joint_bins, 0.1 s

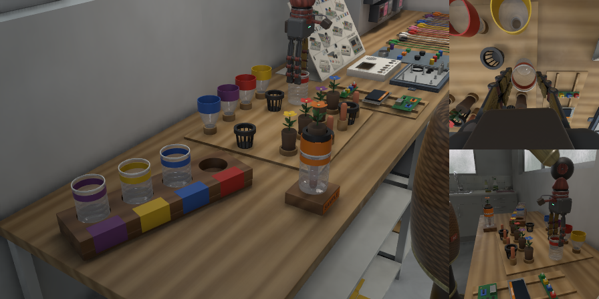R joints 8 44 22 67 0 46 -30, 736 -100 105, 0 0 -100, 36 -93 0, 56. Torso joints 295. Base. Camera -303 927 614, 72 -51 -47, -59 -81 -3

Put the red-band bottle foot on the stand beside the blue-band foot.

128 125 127 130 128 130 128 104 128 128 128 128
